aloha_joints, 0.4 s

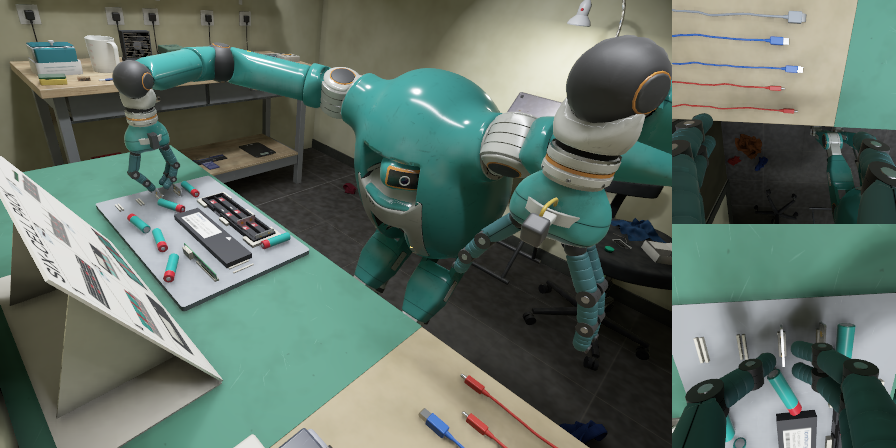R joints 100 82 -66 89 98 -95 -148, 537 -360 873, -8 0 -100, -100 0 8, 14, tips 0 -16 146, 12 15 146, -12 15 146. L joints 153 103 -105 100 -69 104 -63, 441 419 1037, 0 0 -100, 0 -100 0, 126, tips 0 75 145, 12 -74 147, -12 -74 147. Torso joints 369. Base. Camera 855 503 1324, -63 -58 -52, -72 69 10
[2.678, 1.806, -1.833, 1.751, -1.205, 1.819, -1.095, 1.00, 0.000, 0.075, 0.145, 0.012, -0.074, 0.147, -0.012, -0.074, 0.147, 1.750, 1.429, -1.154, 1.557, 1.716, -1.650, -2.590, 0.11, 0.000, -0.016, 0.146, 0.012, 0.015, 0.146, -0.012, 0.015, 0.146, 0.369, 0.000, 0.000, 0.000]

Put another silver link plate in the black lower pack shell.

[2.678, 1.806, -1.833, 1.751, -1.205, 1.819, -1.095, 1.00, 0.000, 0.075, 0.145, 0.012, -0.074, 0.147, -0.012, -0.074, 0.147, 1.736, 1.432, -1.155, 1.565, 1.711, -1.635, -2.587, 0.11, 0.000, -0.016, 0.146, 0.012, 0.015, 0.146, -0.012, 0.015, 0.146, 0.370, 0.000, 0.000, 0.000]
